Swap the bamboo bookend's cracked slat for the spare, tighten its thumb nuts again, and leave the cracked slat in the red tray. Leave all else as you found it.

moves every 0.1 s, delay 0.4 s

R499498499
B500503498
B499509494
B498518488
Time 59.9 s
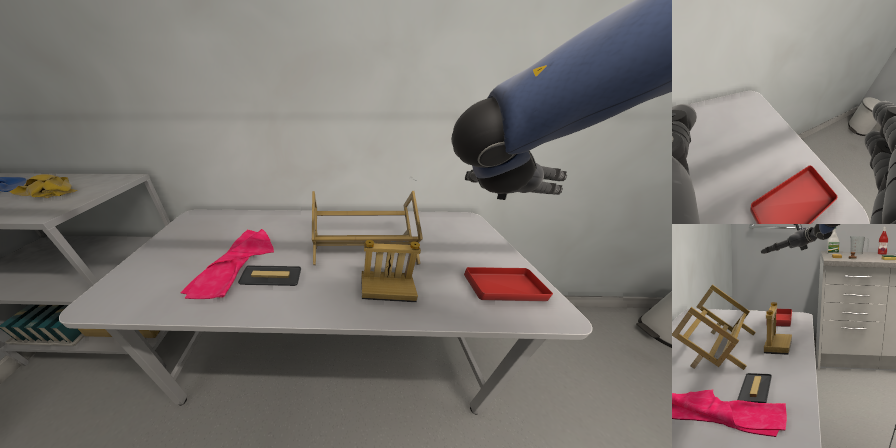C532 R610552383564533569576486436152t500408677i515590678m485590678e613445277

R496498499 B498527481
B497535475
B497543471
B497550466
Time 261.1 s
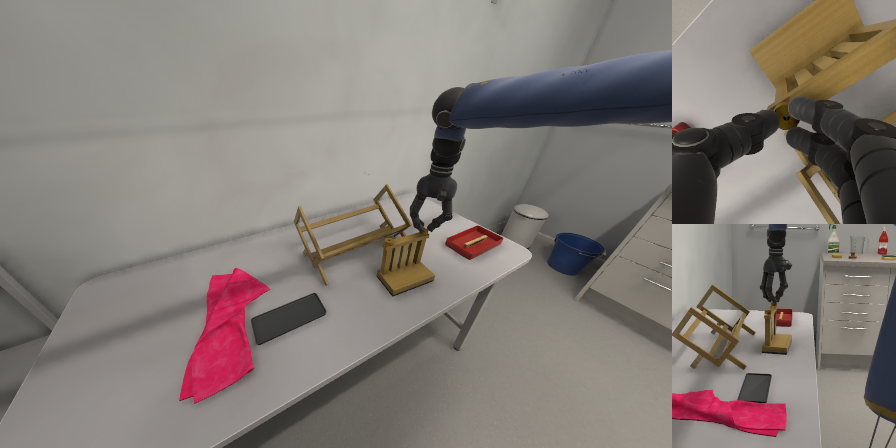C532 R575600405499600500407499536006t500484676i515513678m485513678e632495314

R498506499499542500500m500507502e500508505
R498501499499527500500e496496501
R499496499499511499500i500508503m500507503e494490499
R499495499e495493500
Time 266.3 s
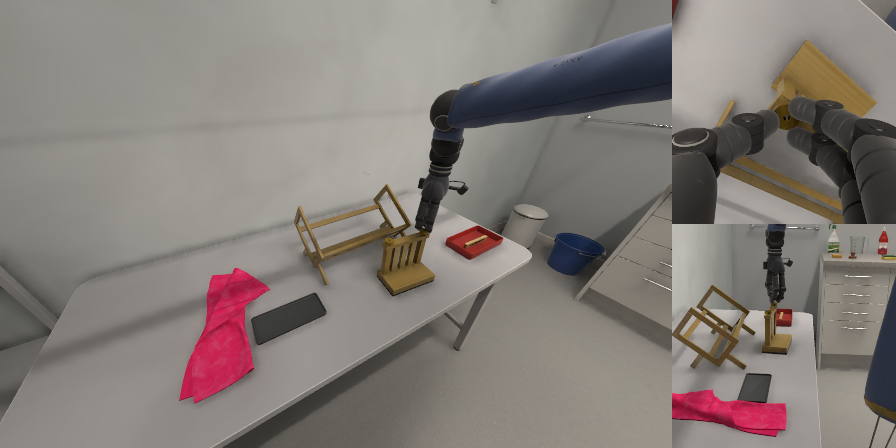C532 R575600406499600500438499422006t500484676i515513678m485514678e625484312

R499506498500549499500e508518506
R499506498499549500500e507517506
R499506498499549500500m500504502e506516505
R499506497499549499500i500506503m500505502
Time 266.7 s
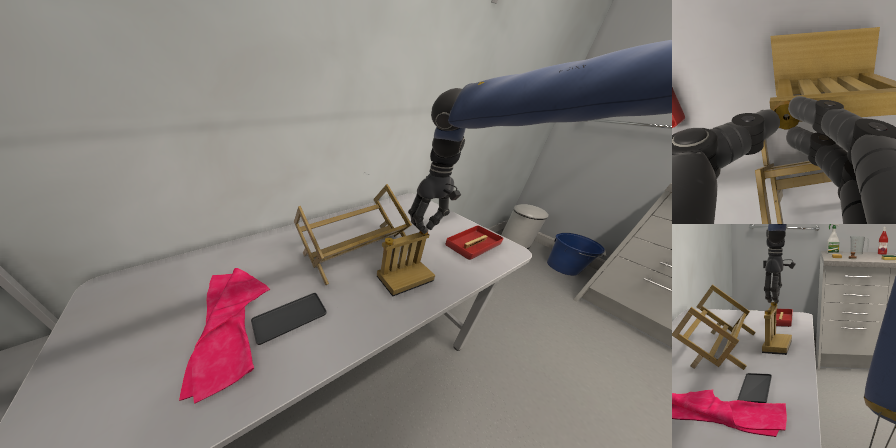C532 R575600406499600500401499484006t500484676i515514678m485513678e630491313

R499506497499548499500
R498506498499547500500e504516506
R498506499499545500500m500504502e502513506
R498505499499541500500e498506505
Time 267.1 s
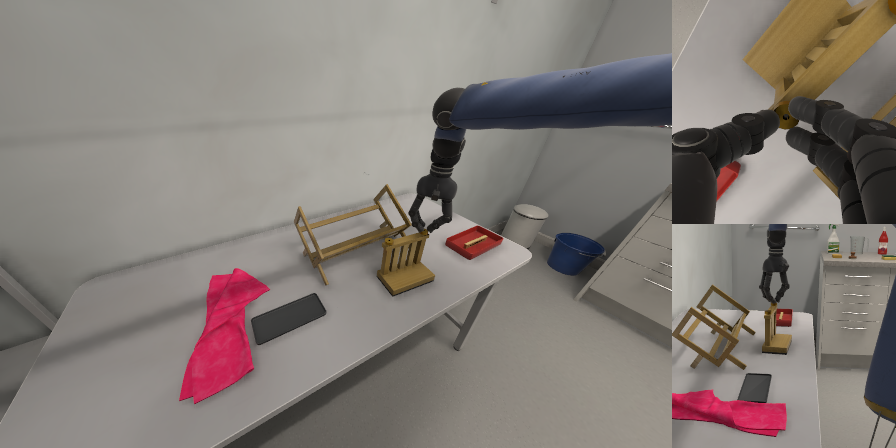C532 R575600405499600501416499554006t500484676i515514678m485513678e633496314

R499500498499525500500i500507502e495495501
R499495498499509499500i500508502
R499495499i500507502m500504502e495494501
Ri500499500m500499500e497497501
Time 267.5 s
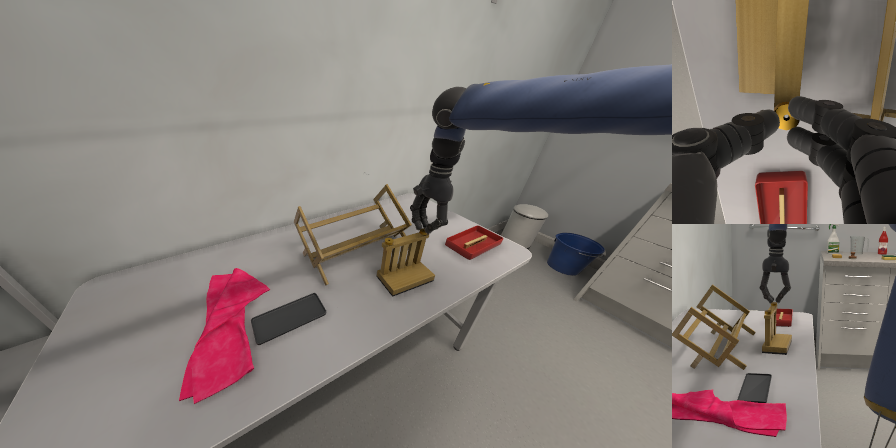C532 R574600405499600501469499595006t500484676i515513678m485514678e635501315

Ri500495499m500497499
Ri500495498m500497498
R499498500500497500500t500496500i500501498m500502498e498498501
R499499500500481500500t500489500i500509499m500510499e494490499
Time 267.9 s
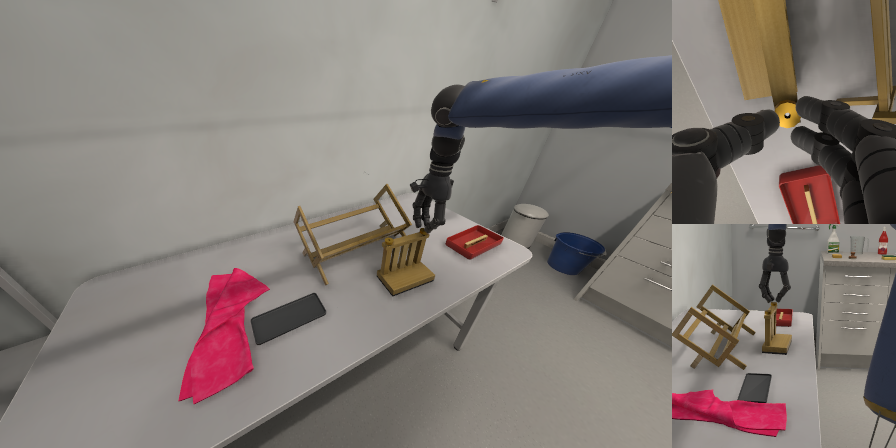C532 R574599404500600500484500599012t500484676i515520680m485518680e633498314

R498499500500462500500i500510500
R498499500500454500500t500493500e492489498
R500499500500452500500
R500499500501451500500e493489498
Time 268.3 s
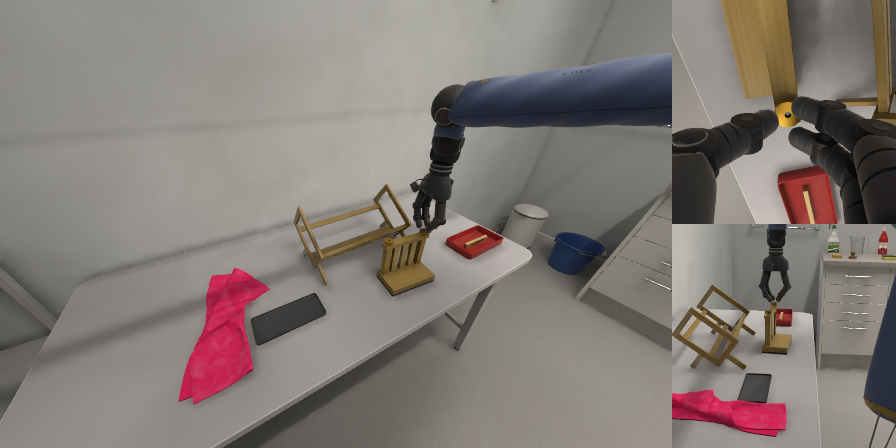C532 R574599404500600500478500598012t500482676i515517678m485516678e633497314

R500498501501451500500
R499498500500451500500
R498499500500451500500e489488499
R499499501501451500500
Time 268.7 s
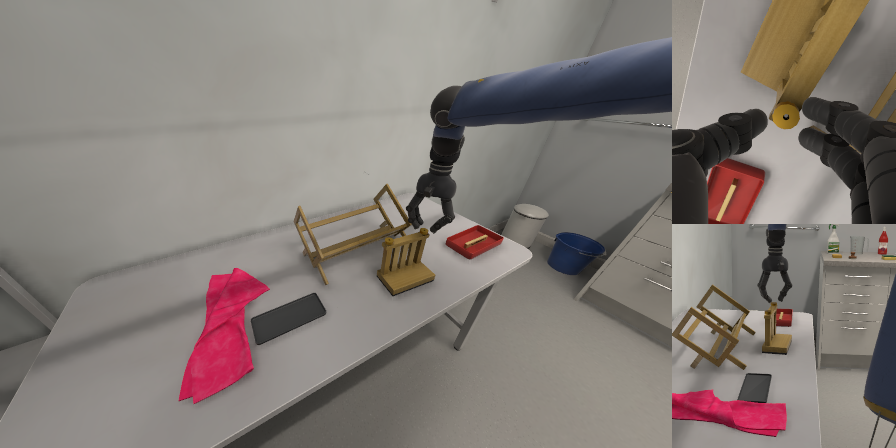C532 R574599405500600500420500560029t500473676i515526678m485525678e630490312

R499499500501451499500
R498499500501451499500e488487499
R498499500500451500500
R498498500500451500500e487487498
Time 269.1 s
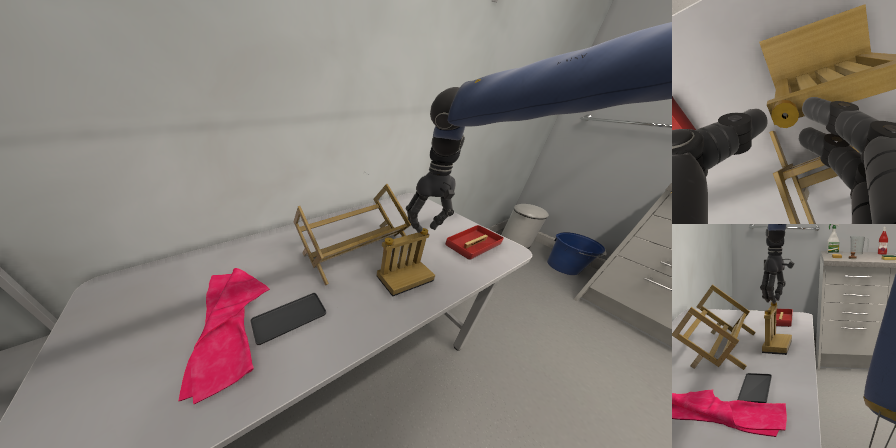C532 R574599405500600500401499489030t500473676i515526678m485525678e626484311

R498499500501451500500
R498498499501450500500e485486497
R498499499501449500500
R498499499501449500500
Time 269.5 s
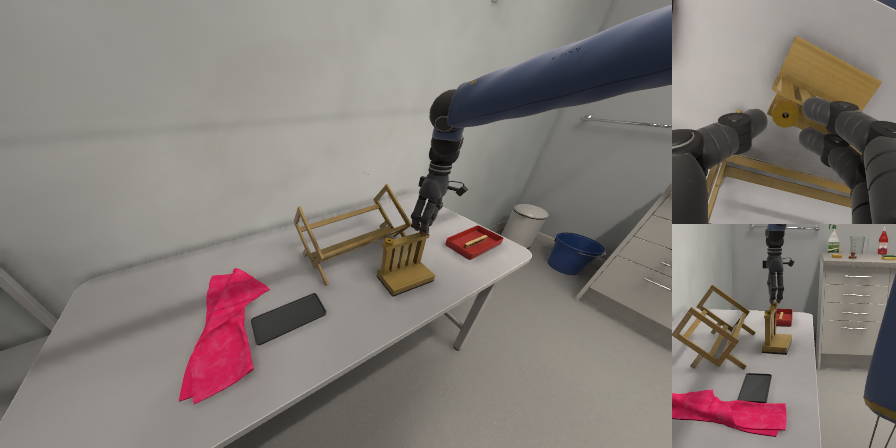C532 R574599406500600499435499424030t500473676i515526678m485525678e620478310

R498499499500449500500e481486499
R498498499500449500500
R497498499501449500500
R498499499501452500500
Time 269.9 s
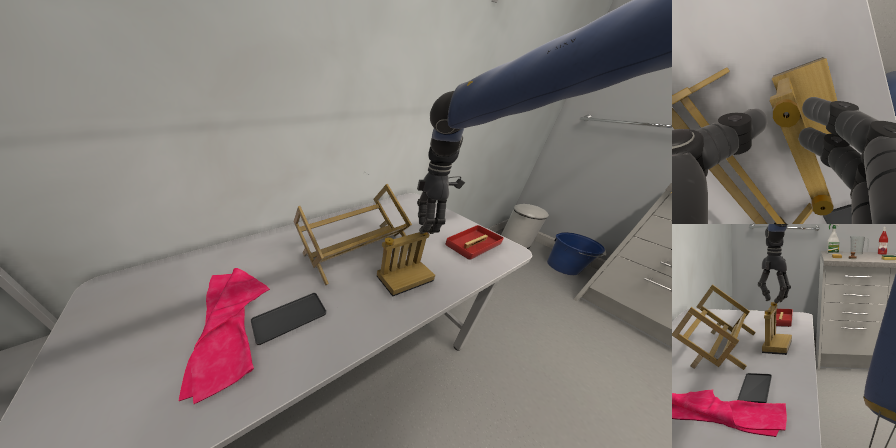C532 R574599406500600500507500400030t500473676i515526678m485525678e614471308

R499499498501454500500
R499499498501454500500e493497500
R499499498500454500500e501503502
R499503499500469500500e506508505
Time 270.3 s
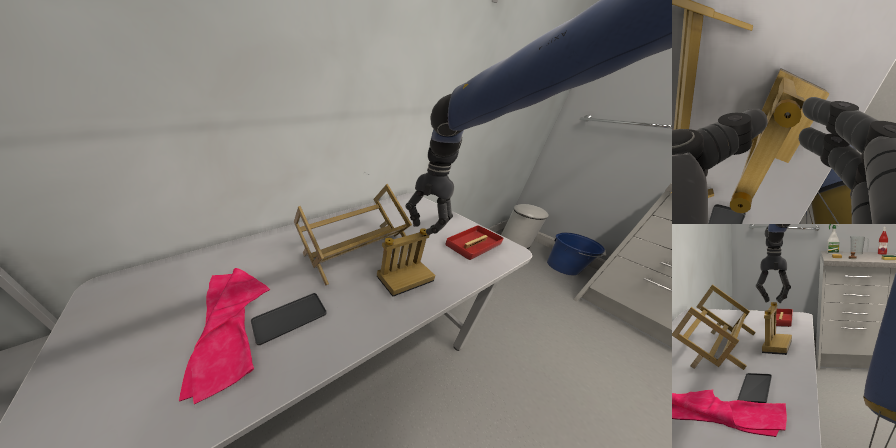C532 R573600406500600500576500435030t500473676i515526678m485525678e605464307

R499507499e509511507
R499506499e510512507
R498501499500500500500t500502500i500497500m500498500e509510506
R498499499t500505500i500495500m500495500e505507504
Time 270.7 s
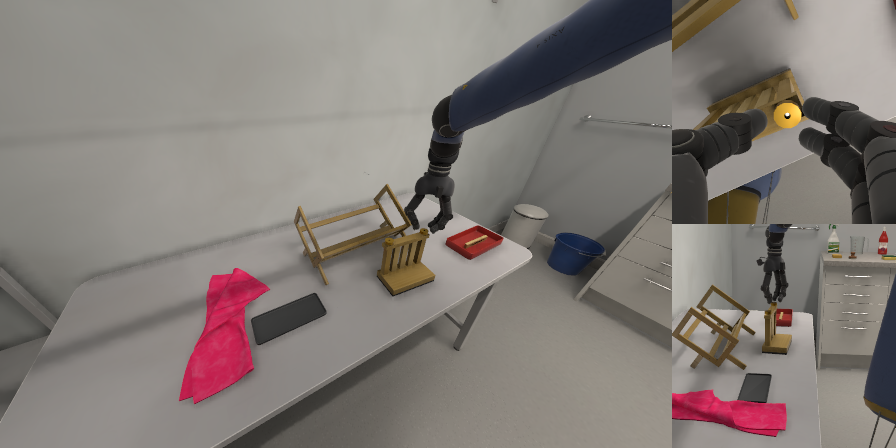C532 R573600405500600500600500497030t500473676i515526678m485525678e601461306

Ri500495500e502505504
Rt500505500i500495500m500495500
Rt500504500i500495500m500495500
Rt500502499i500498499m500499499
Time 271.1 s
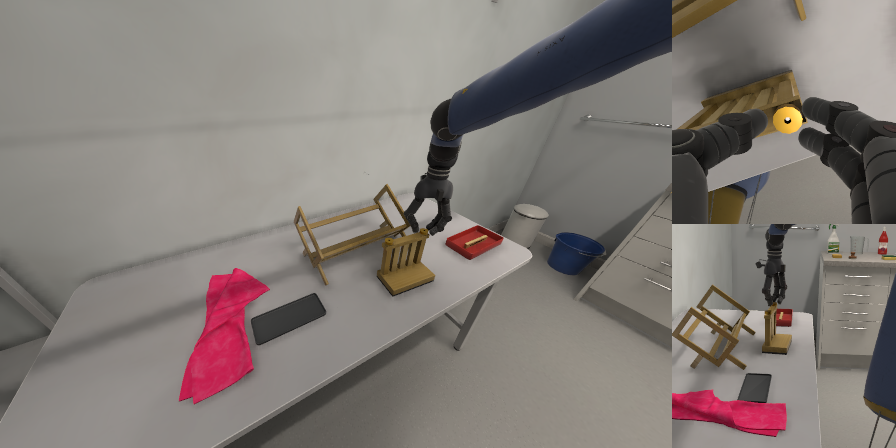C532 R573602405499600500600501501028t500474676i515524678m485524678e605464307

Rt500504498i500497498m500497498
Rt500507497i500494498m500495498
R499499500500501500500i500494498
R499499500500518500500t500507498i500493498m500495499e513513505
R499499500500540500500t500503499i500496499m500497500
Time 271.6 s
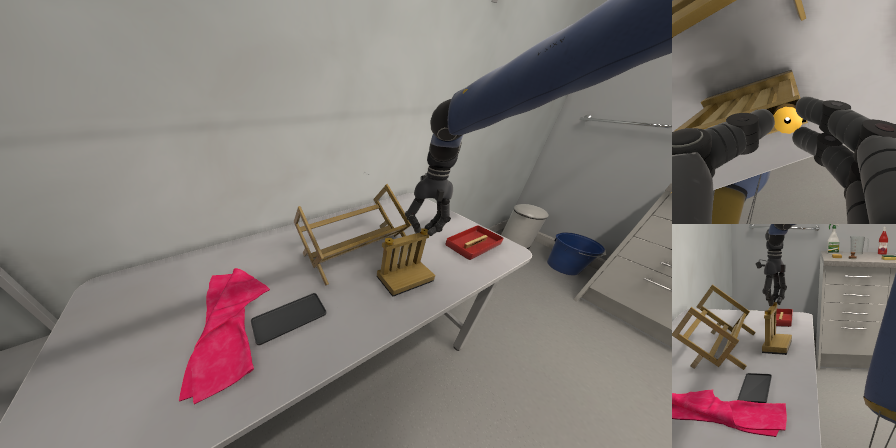C532 R573602405500600500600500501016t500480676i515520678m485519677e606465307

R500499500500550500500t500500501i500498499m500499500
R499500500500551500500i500499500
R499500500499551500500t500501500i500498500m500499500
R500500500499551500500t500502499m500498500
R499501500499551499500e512518507
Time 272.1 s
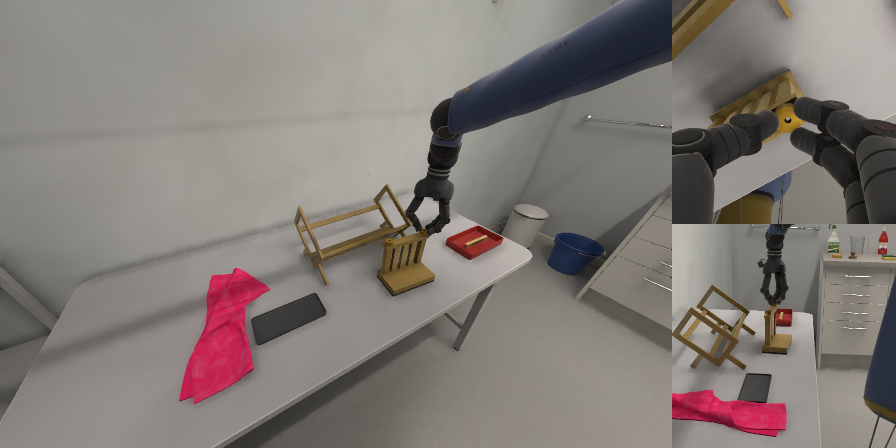C532 R574602405499600500596501472011t500484675i515517677m485517677e611468308

R500501499499550499500
R499501499499551500500
R500501499500551500500e512519506
R500501499500550500500
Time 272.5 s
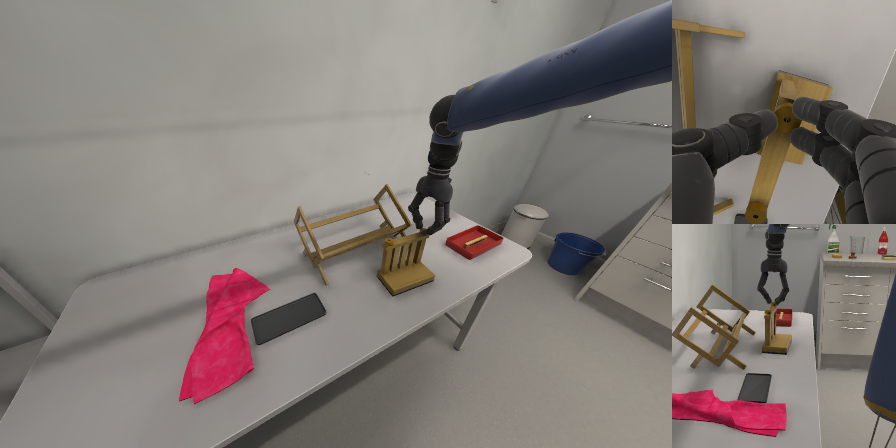C532 R574602406499600500549501413011t500483676i515516677m485517677e619477310

R499500498499550500500
R499501498499549500500e508517506
R499501498500548500500
R499500498500548500500
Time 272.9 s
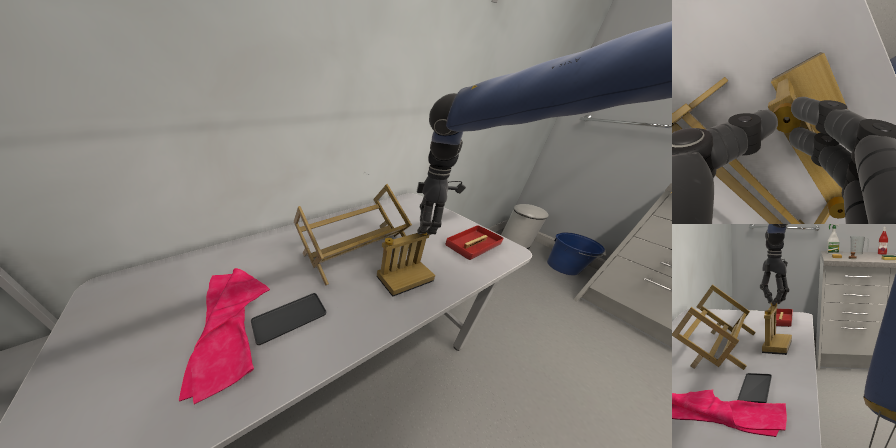C532 R574602406500600500474500403011t500483675i515516677m485516677e624483311

R499501498499549500500e507516506
R499501498499549500500
R498501498499549500500
R499502498499549500500e505515505
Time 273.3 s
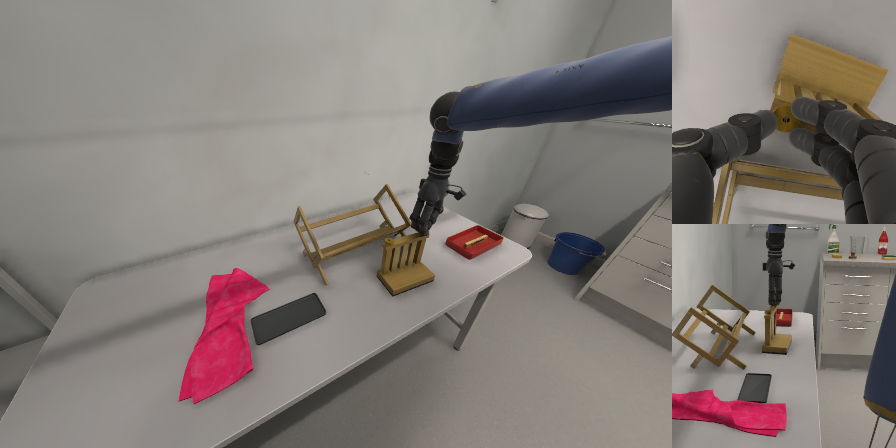C532 R574602406500600501415500447011t500482675i515515677m485516677e629490313

R499501499500548500500t500502500
R498501498500548500500m500498499
R498501498499549500500e504515505
R498502499499540500500i500499500
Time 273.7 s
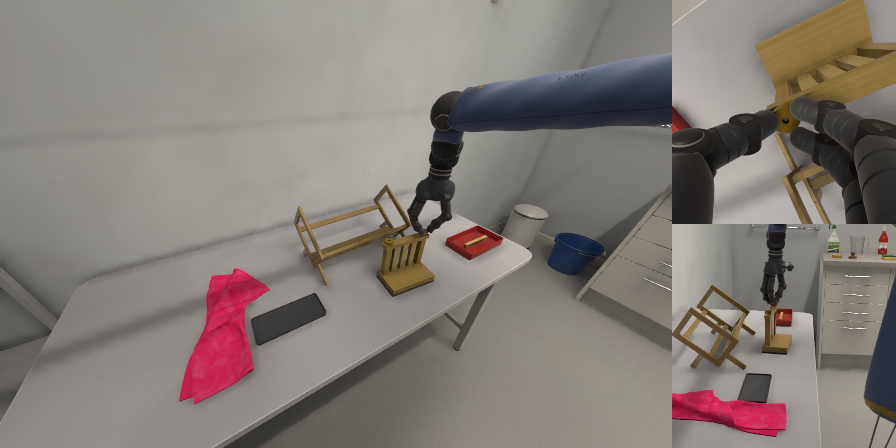C532 R574602405500600500402500518009t500483675i515515677m485516678e632496314

R499502500500520500500
hold
R501501500
hold
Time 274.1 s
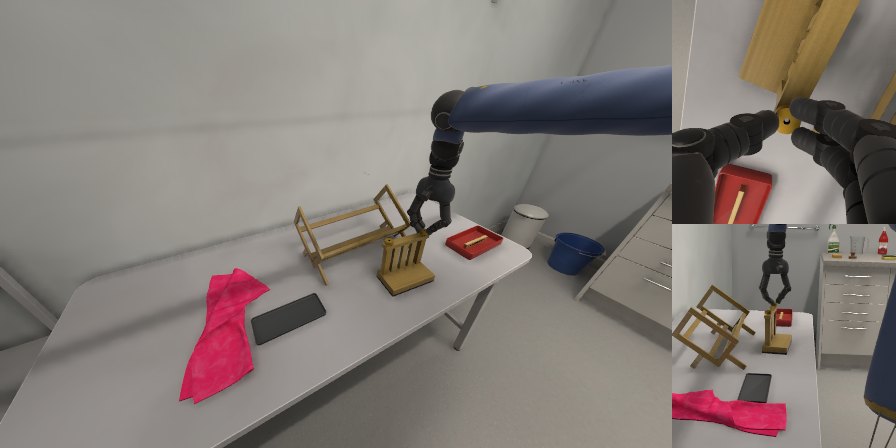C532 R574602404500600500439500579009t500484675i515514676m485518678e635501315

R500501500500509499500e495494500
R500501500500525499500e489479496
R500501500500529499500m500498500e488476495
R500501500500517500500t500501500i500499500m500501500
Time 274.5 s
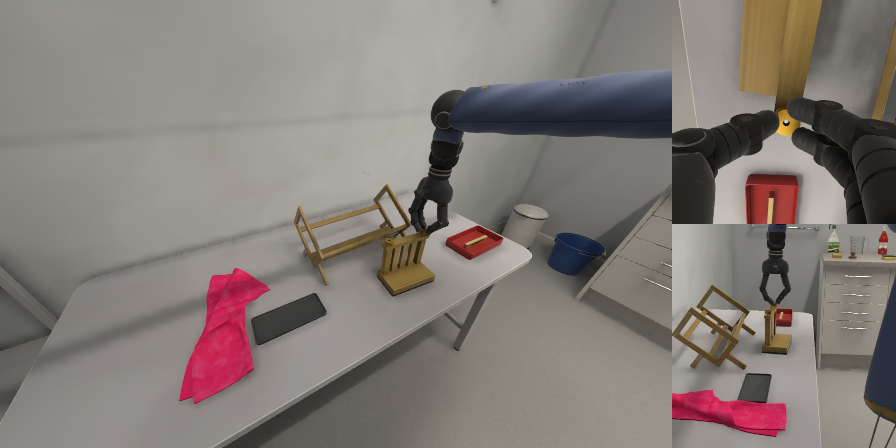C532 R574602404499600500454500589008t500484675i515512676m485518678e635502316

Rt500499500i500500499m500502500
Rt500497500i500502500m500504500
Rt500496500i500504500m500505500
Rt500492501i500509501m500507500
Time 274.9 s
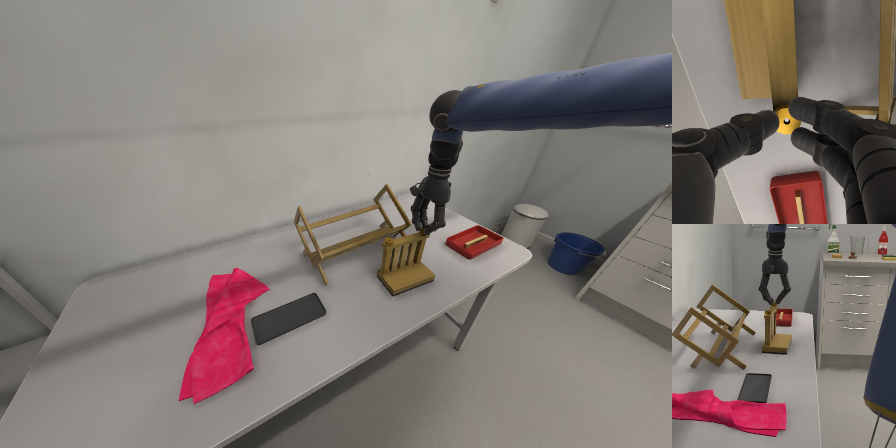C532 R574602405500600500480500598008t500484675i515513677m485517677e631494314

R499500499t500490501i500512501m500504500
Rt500491502i500512502
Rt500496501i500506502
Ri500501501
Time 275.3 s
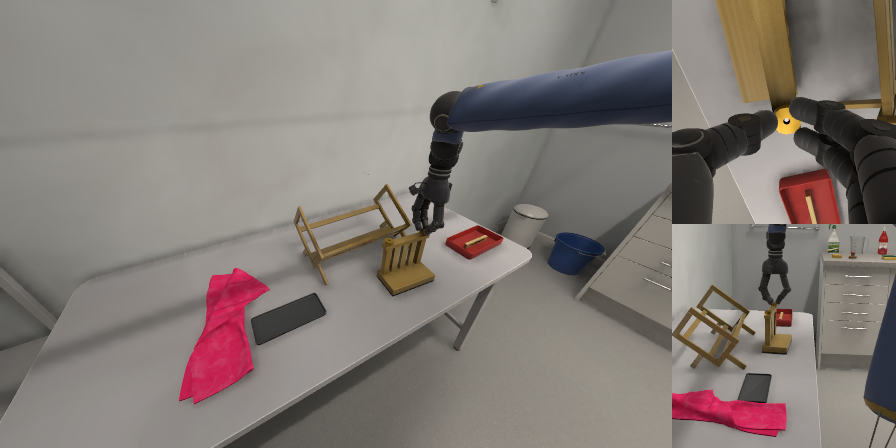C532 R574602405500600500484500599013t500482675i515514676m485521677e631494314

Rt500501500
hold
hold
R499479496504495499500e504487489
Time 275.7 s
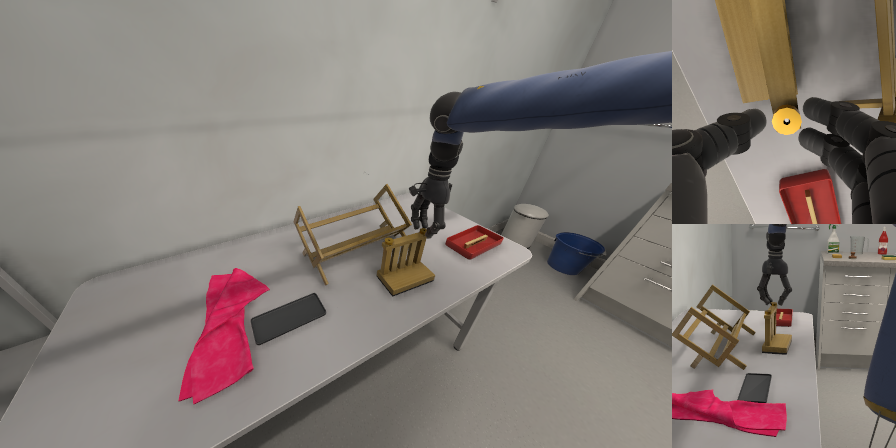C532 R574602404500600500484500599031t500472677i515527678m485525677e631494314

R500461491509489498500t500496500i500504500m500505501e512476474
R501457479515481496500t500487500i500512500m500513501e525475460
R502465471520474494500t500480500i500520500m500521501e536481450
R503471467522471491500t500475500i500525500m500525500e539486446
R504477464521470488500e536491447
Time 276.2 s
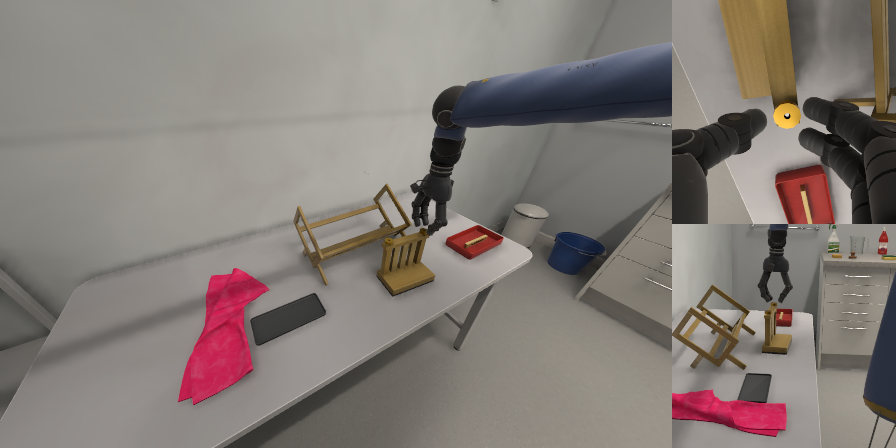C532 R574597403501600504479496598030t500473677i515526678m485525677e632492311

R503479461520471485500m500511499e533494449
R504481459519473484500e532497449
R504487462514478486500
R503493469509486489500
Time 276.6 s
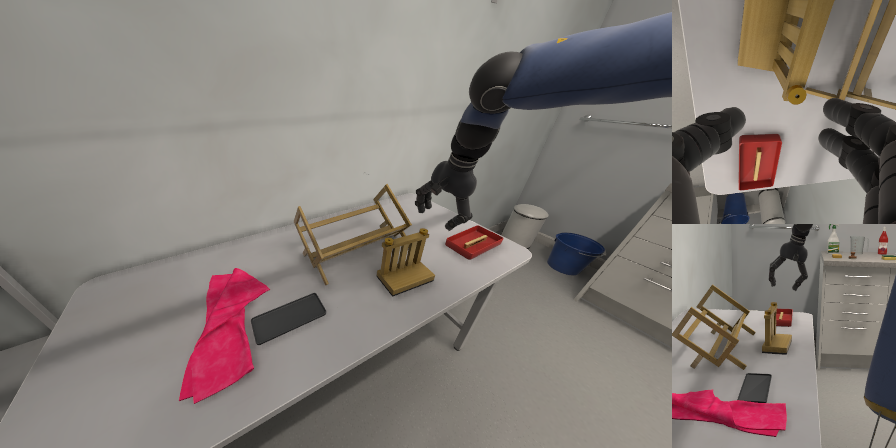C532 R576582392504594535441474577076t500449677i515549679m485548679e645481290

R500498484504493494500
hold
hold
hold
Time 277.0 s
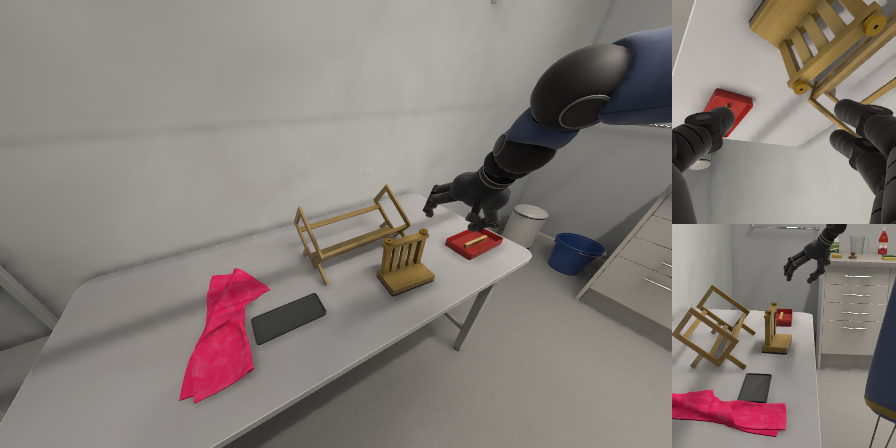C532 R578575376506580559413476542089t500443677i515555678m485555678e658479269

hold
hold
hold
hold
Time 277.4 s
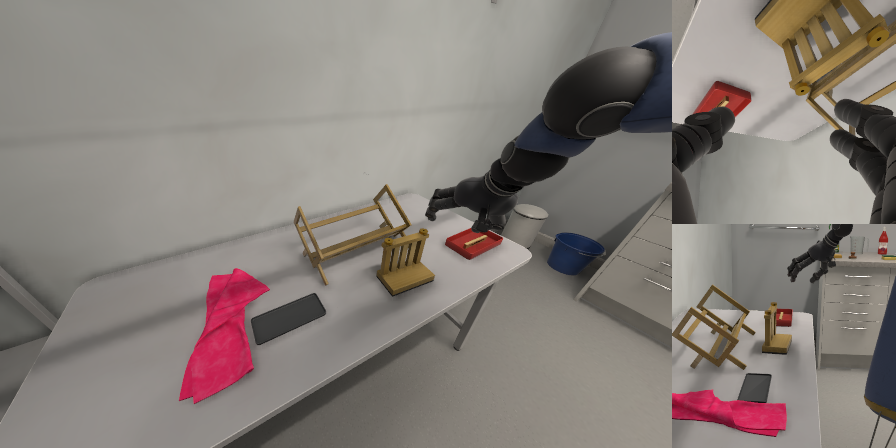C532 R578575374507579561410478538089t500443677i515555678m485556678e660479266

hold
hold
R499498499
hold
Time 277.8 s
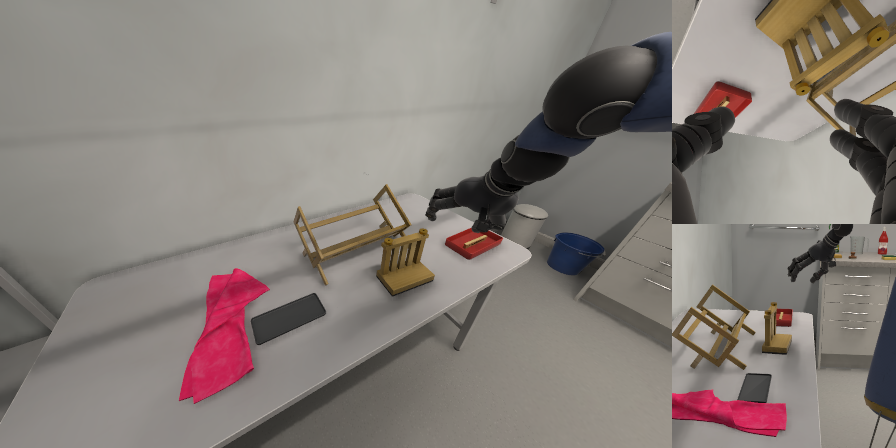C532 R578575374507579561410478538089t500443677i515555678m485556678e660479266

hold
hold
hold
hold
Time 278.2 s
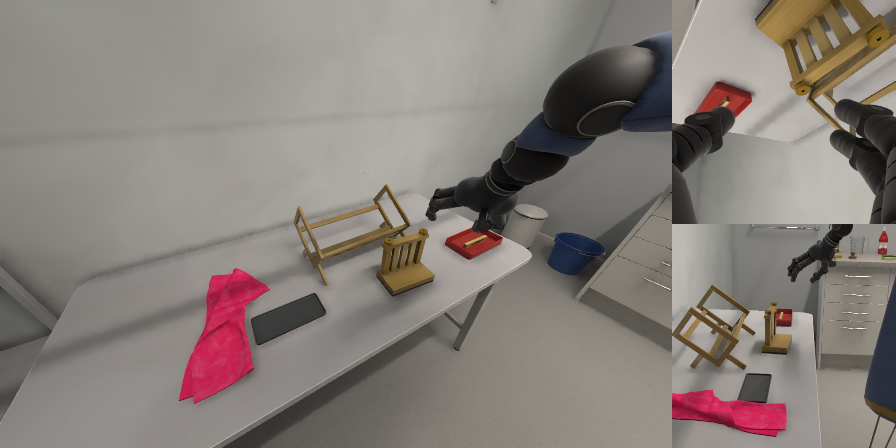C532 R578575374507579561410478538089t500443677i515555678m485556678e660479266

hold
hold
hold
hold
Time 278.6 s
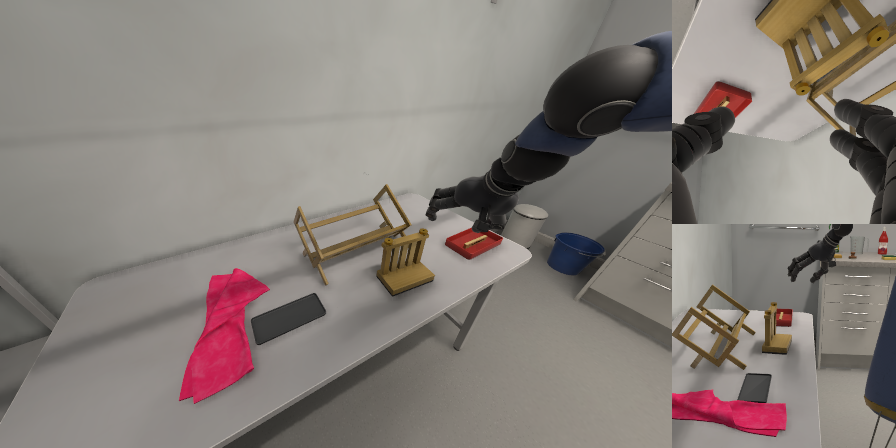C532 R578575374507579561410478538089t500443677i515555678m485556678e660479266

done
